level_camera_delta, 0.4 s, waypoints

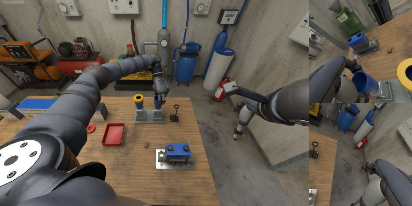R 271 321 221, 0 100 0, 47 0 88, 96, tips 15 -12 123, 21 106 124, 4 106 125, -13 107 122, -28 104 102. L 24 481 489, 1 100 0, -37 0 93, 44, tips 15 -16 124, 24 -75 125, 6 -75 125, -10 -42 56, -22 -41 51. Base. Camera 667, 0 72 69, 100 0 0

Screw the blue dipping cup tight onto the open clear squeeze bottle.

R499500500 L499499500500507501485t500492499i500504500m500503500r500500500l500499500
